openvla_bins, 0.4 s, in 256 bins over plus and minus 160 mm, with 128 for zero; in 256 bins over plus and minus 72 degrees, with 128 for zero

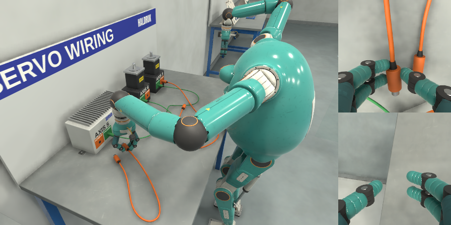R 354 -394 1462, 0 83 56, -18 55 -81, 32, tips 0 -25 146, 12 24 147, -12 24 146. L -176 143 914, -3 79 61, -86 29 -43, 12, tips 0 15 145, 12 -14 146, -12 -15 147. Base. Camera 699, 0 -82 -57

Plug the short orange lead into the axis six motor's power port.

128 128 128 128 128 128 64 128 128 128 128 128 128 128 128 128 135 98 129 128 125 126 0 128 128 128 128 128 128 128 128 128 128 128 128
